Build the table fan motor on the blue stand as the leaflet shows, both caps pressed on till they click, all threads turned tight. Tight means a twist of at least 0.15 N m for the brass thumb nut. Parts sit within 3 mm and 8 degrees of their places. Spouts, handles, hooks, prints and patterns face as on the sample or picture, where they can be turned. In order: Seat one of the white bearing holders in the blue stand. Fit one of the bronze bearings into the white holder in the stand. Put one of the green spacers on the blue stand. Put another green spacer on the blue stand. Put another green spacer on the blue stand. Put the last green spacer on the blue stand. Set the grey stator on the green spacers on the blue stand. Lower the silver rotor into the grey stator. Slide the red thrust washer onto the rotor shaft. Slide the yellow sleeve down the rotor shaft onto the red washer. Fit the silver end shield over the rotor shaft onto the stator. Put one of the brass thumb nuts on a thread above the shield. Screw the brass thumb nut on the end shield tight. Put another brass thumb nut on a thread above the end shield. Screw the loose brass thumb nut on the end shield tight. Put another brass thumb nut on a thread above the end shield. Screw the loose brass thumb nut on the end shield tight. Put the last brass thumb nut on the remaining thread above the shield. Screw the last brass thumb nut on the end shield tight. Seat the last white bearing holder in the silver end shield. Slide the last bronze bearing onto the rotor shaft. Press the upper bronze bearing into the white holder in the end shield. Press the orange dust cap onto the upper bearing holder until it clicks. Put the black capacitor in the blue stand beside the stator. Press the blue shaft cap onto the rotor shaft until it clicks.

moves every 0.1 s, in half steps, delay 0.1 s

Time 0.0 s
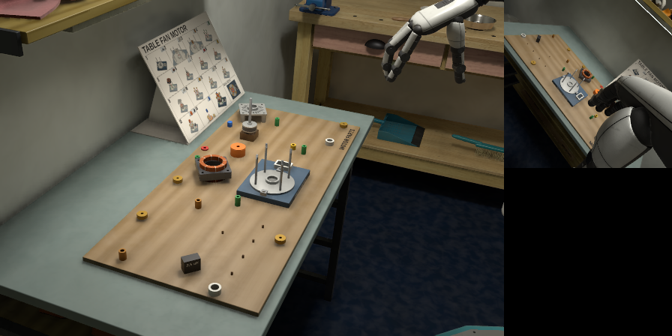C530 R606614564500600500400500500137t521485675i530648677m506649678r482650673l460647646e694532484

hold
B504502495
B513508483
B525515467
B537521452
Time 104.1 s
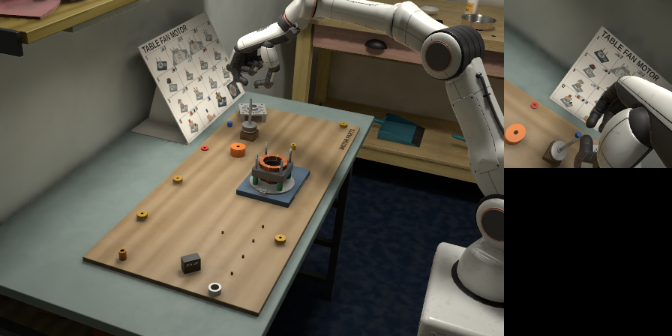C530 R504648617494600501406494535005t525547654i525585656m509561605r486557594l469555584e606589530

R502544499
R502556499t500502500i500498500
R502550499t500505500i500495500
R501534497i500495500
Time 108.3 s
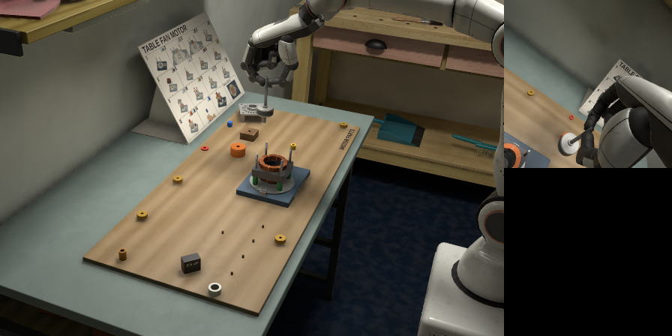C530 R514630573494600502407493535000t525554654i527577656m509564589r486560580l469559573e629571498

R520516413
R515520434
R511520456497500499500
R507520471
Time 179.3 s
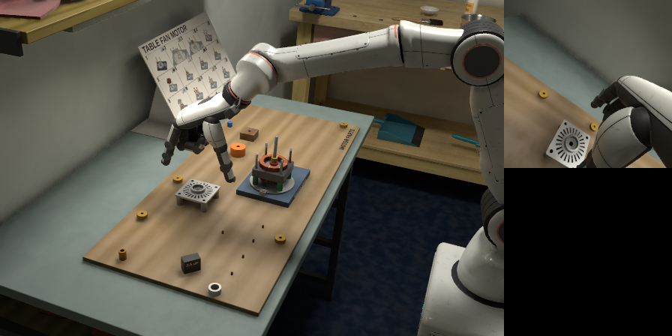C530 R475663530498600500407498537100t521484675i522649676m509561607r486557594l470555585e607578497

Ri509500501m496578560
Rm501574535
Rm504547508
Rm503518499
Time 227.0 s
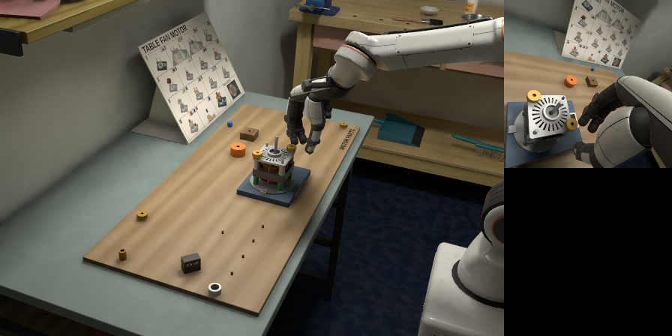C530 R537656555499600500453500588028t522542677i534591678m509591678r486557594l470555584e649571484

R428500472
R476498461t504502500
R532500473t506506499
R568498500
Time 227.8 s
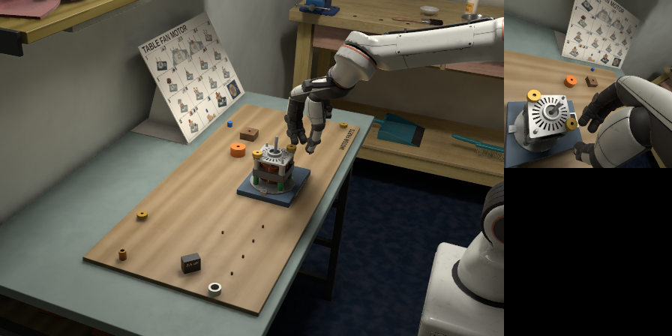C530 R537656555499600500453500588028t521542676i533591678m509591678r486557594l470555584e649571484

R426500470
R476498461t504501500
R532502473t507506500
R570498500t502501500
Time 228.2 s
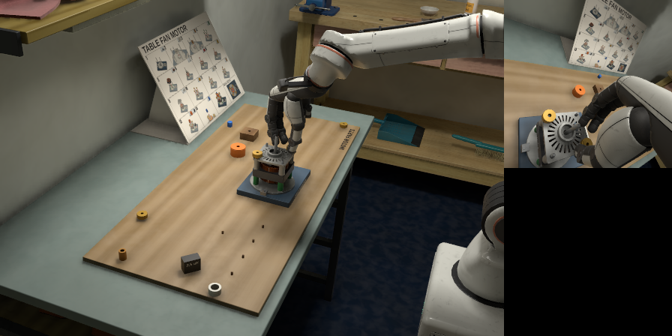C530 R526656552501600500453501588029t520541677i533591678m509591678r486557594l470555584e640570488

R565498521
R513502513t499500500
R459504494
R453502491
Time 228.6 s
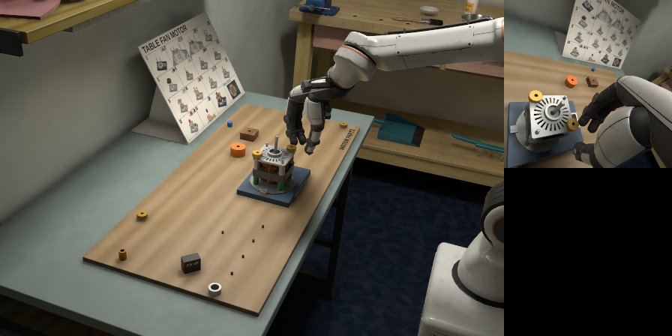C530 R536656553499600500453500588028t522542677i533591678m509591678r486557594l470555584e649571484

hold
hold
hold
R513496523
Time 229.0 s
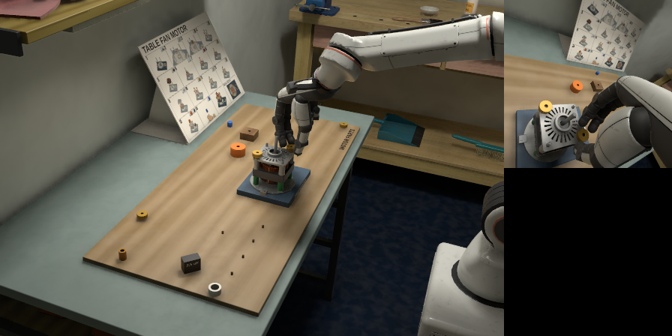C530 R530656552500600500453500588028t521542677i533591678m509591678r486557594l470555584e644570486

R516496538
R482496512
R446498474
R477500463
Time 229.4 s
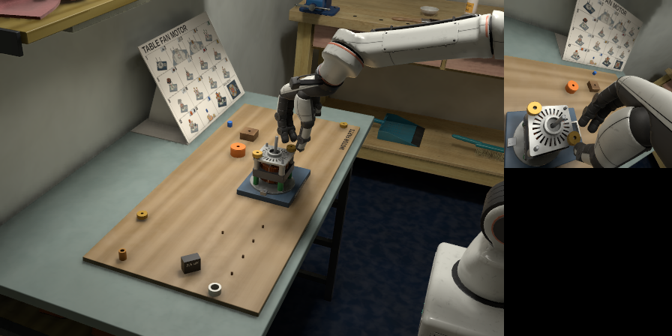C530 R529656555500600499453501588032t516538677i533591678m509591678r486557594l470555584e640570488

R530502472t507506499
R568498500t502502500
R567498524
R527502535t499499500
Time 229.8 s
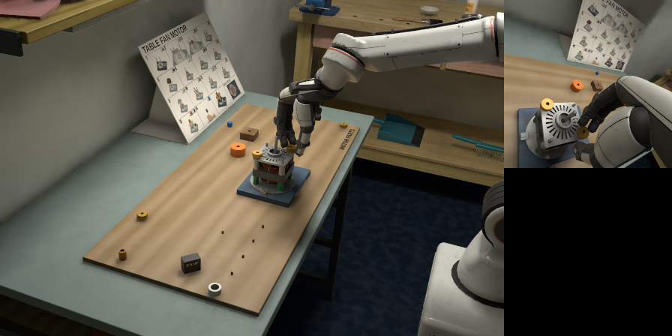C530 R533656551499600500453499588030t522542676i534594679m509591678r486557594l470555584e647570485

R474500530
R433498502
R428500472
R474500462
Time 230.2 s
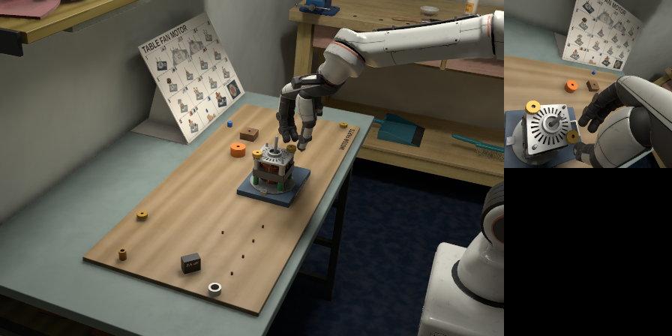C530 R531656556500600499453501588030t518540677i533591678m509591678r486557594l470555584e642570487

R531502471t505505500
R569496499
R567496524
R527502535
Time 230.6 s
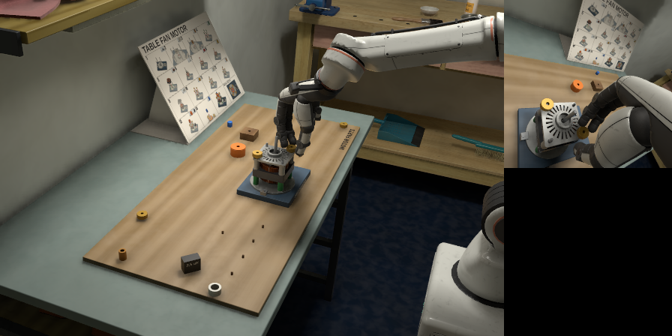C530 R533655551499600500453499588030t522542677i534595679m509591678r486557594l470555584e647570485

R475502531
R435500504
R426500473
R471500469
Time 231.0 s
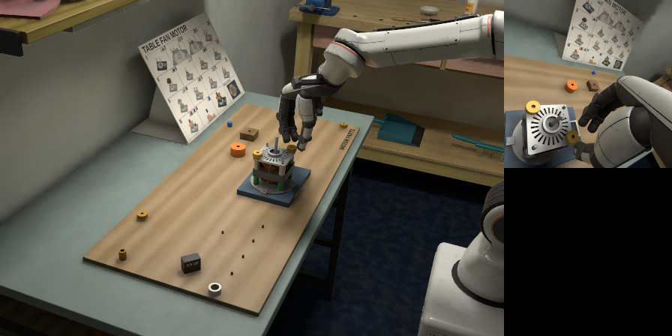C530 R529656555500600499453501588031t514539677i533591678m509591678r486557594l470555584e640570488

R519504482t510505500
R530502494t507504499
Rt501501500
R503498501t499500500
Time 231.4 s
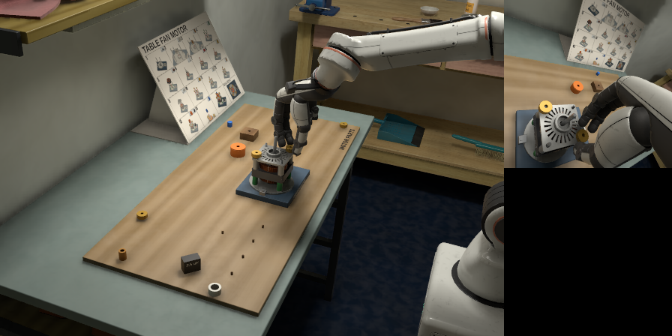C530 R530656552500600500453500588028t522542677i533591678m509591678r486557594l470555584e644570487

Rt498499500
hold
hold
R502500499500478500500t500502500m500499500
R502500499500454500500t500506499i500498500m500497499r500500498l500500499
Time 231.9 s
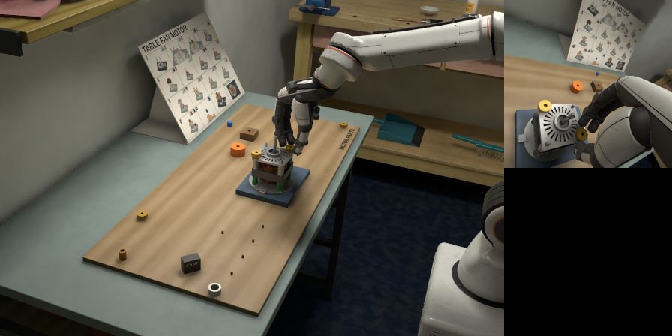C530 R530656552500600500453500588028t521542677i533591678m509591678r486557594l470555584e644570486

R503498501500448500500t500502500i500499500m500499500r501500500l500501500
R501498502501468502500m500499500r500500501l500500501
R501498502499488503500i500499500r500500501l500500501
hold
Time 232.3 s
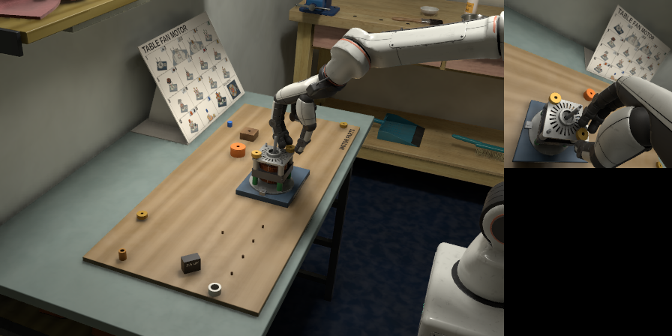C530 R530656552500600500429500570023t521545676i533590678m509590678r486557594l470556584e646570485

hold
Rl501500500
R500502500t500505500i500495500m500495500
R497504499
Ri500495500m500495500
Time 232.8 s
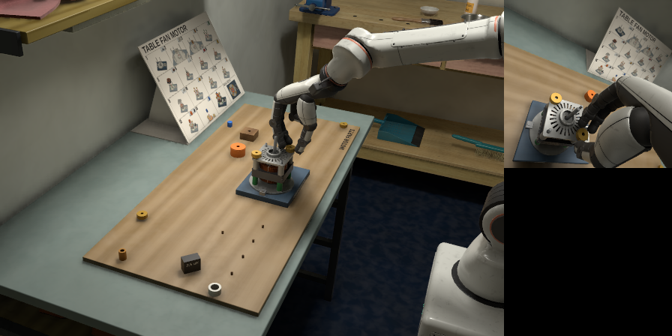C530 R530656552499600500428500570022t521545677i534588678m509588678r486557594l470555585e647570484

Rt500499500i500501500m500499500
Rt501509497i499496498m500496498r500500498l500500498
R502500499500504500500t502520494i498491497m500492496r500500496l500500496
R503500501500516500500t502520494i498490497m499491496r500500496l501500496
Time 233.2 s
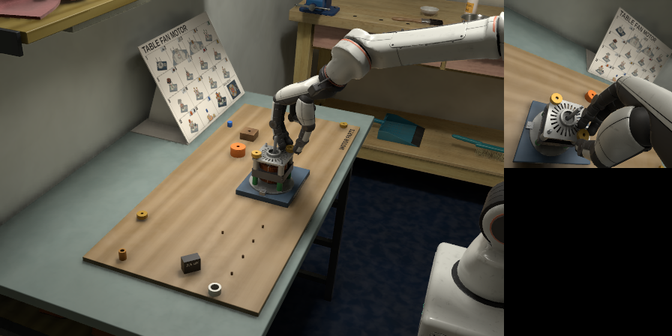C530 R530657552500600500428500570015t521549676i533585678m509584678r486557593l470555584e646570485

R500500500500532500500t502518494r500500496l501501496
R500500500500548500500i499490497r500500496l501501496
R501500502502558499500t504520493i499490496m500490495r500500496
R501500502502562499500t506522492i498489496m500488495r500501496l501501497
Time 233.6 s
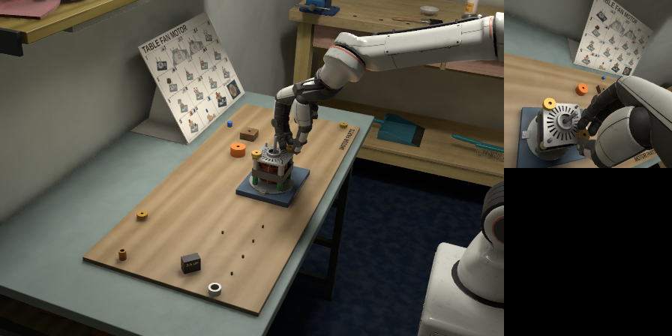C530 R530657551499600499450500587012t519551676i534583678m508584678r486557587l470556579e645570486

R501500502502562499500t507524491i497489496m500487494r500501496l500501497
R501500502499554498500r500501496l500501497
R501500502499542498500r499501496l500501497
R504500502501524497500l500501497
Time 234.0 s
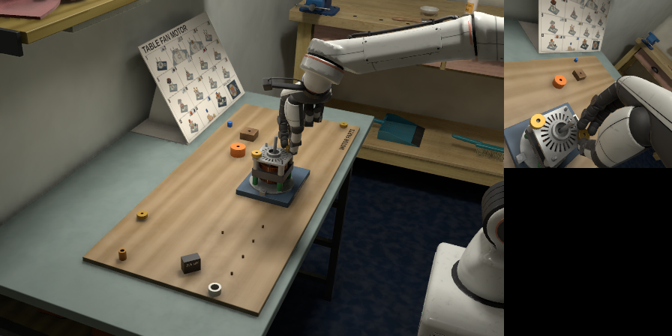C530 R529657552499600500493500600012t517550675i534583677m509584677r486558582l470558574e634570490

Rt509525491r499502498l500501498
hold
hold
R503500501498538501500t510525491r500502499
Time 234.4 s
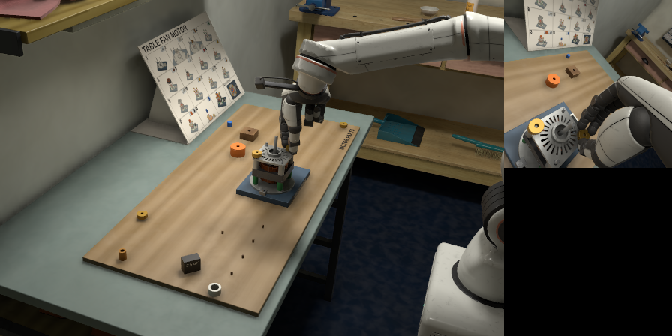C530 R530657552500600501497499600012t518551675i534583677m509584677r486559580l469559573e633571490

R501500502498572501500
R500500500499556498500
hold
Rt512525491i497489496
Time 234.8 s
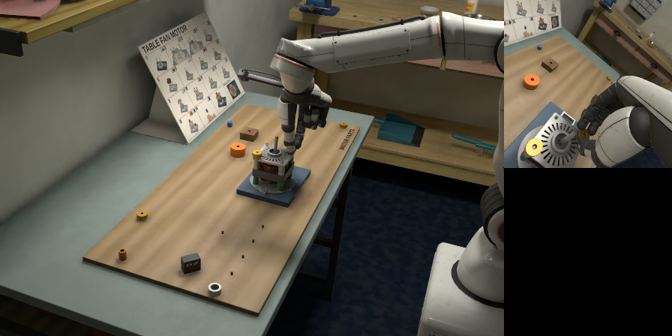C530 R530657552499600500531500595012t517551675i534583677m510585678r486561580l469559572e623572492

hold
Rt509519494i498491497m499489495
R503500501500498500500t503506498i500497499m500496498
R503500501500496500500t499500500i500501500m500501500
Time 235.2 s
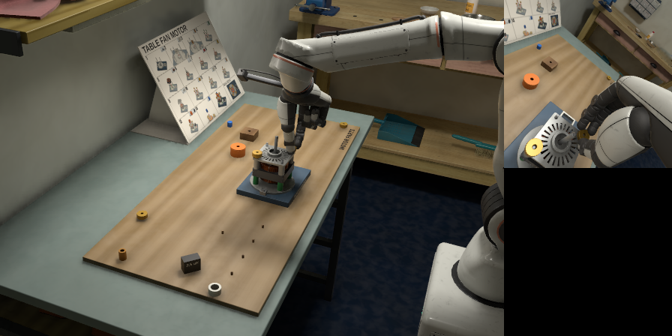C530 R530657552500600500530500596013t518550676i534583677m509585678r486561580l469559572e623572493

Rt500499500m500502500
Rt500499500i500502500m500502500
Rt500498500i500502500m500502500
Ri500503500m500502500
Rt500498500m500502500
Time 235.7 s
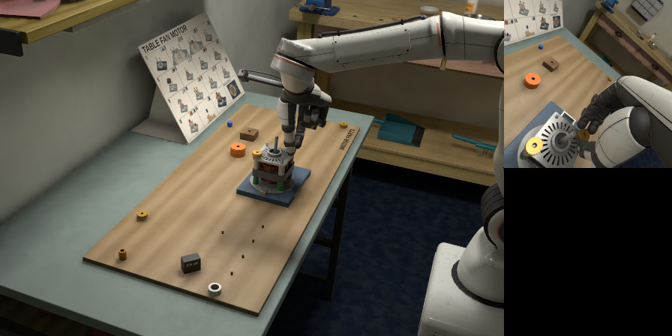C530 R530657552500600500529500596018t517548676i534585677m510588678r486561580l469559572e623572492

Rt500499500m500501500
Rt501499500r500499502l500499502
Rt502499500r500498506l501497504
Rt503498500i500501500r500498505l501497507
Rt503498500r500498509l501499505
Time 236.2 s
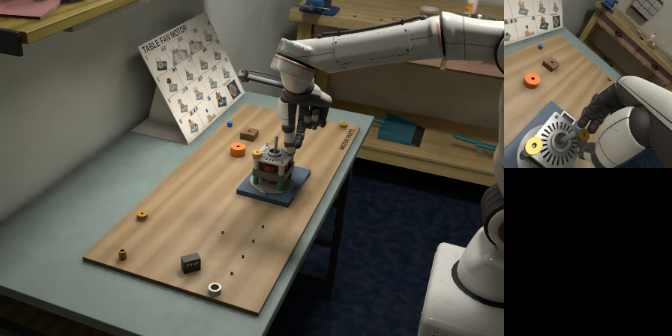C530 R530657552500600500529500596021t518546676i534587677m510589678r486560582l469558574e623572492

R502496499t502496501i500503501m499502501l500500503
R502480499t501497501r500499507l500500502
R499466498m500502500r500500503l500500502
R496462498500498500500r500500503l501500502
